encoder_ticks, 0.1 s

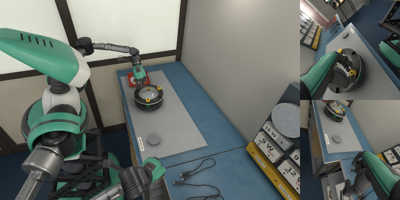R joints 99 116 -75 125 120 -68 -36, 362 -381 956, 1 0 -100, 71 70 1, 30, tips 16 16 107, 16 78 107, 6 43 74, -10 40 66, -21 39 60. L joints 128 74 -114 108 128 -68 -62, 458 239 907, 0 0 -100, -4 100 0, 16, tips 16 -32 124, 24 -63 125, 6 -63 125, -10 -42 56, -22 -42 51. Torso joints 169. Base. Camera 296 -664 1605, 19 72 -67, 96 -27 -1
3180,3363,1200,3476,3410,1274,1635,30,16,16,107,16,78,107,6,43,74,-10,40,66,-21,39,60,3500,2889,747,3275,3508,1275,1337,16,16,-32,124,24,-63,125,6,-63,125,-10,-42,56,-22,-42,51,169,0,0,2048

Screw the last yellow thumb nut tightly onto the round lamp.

3180,3363,1200,3476,3410,1274,1635,30,16,15,108,16,79,108,6,43,74,-10,40,66,-21,39,60,3501,2887,749,3273,3509,1272,1337,1,14,-38,122,23,-60,124,6,-60,124,-11,-42,57,-21,-41,52,169,0,0,2048
